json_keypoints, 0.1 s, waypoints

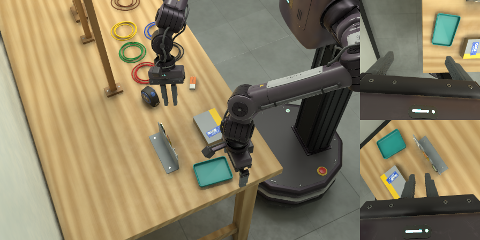R 587 79 186, 7 45 -89, 91 -39 -13, 20. L 480 384 206, 0 0 -100, 0 -100 0, 110. Camera 758 942 1363, -12 -55 -83, -95 30 -6
{"right": {"points": [578.2, 24.3, 292.6, 568.6, 86.4, 188.5, 605.0, 70.7, 183.4]}, "left": {"points": [480.3, 384.0, 325.7, 480.0, 318.7, 205.9, 480.2, 448.7, 205.6]}}

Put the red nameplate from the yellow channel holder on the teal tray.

{"right": {"points": [597.0, 40.5, 269.1, 580.7, 107.6, 168.9, 619.7, 99.9, 165.4]}, "left": {"points": [480.8, 383.1, 325.6, 480.6, 318.0, 205.7, 480.7, 448.0, 205.5]}}
